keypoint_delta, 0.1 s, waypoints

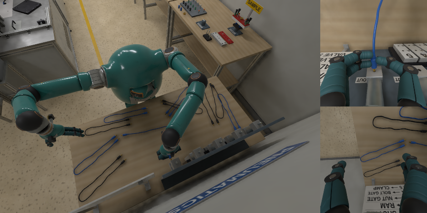R -453 719 194, 0 100 0, 92 0 40, 126, tips 0 -75 146, 12 74 147, -12 74 147. L 59 782 132, 3 99 -10, 95 0 32, 5, tips 0 13 129, 12 -9 129, -12 -10 131. Base. Camera 974, 2 88 47, 100 -2 0

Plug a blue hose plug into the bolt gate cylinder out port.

L503505493495499498505499501t500486491i500509495m500513492 B500500501
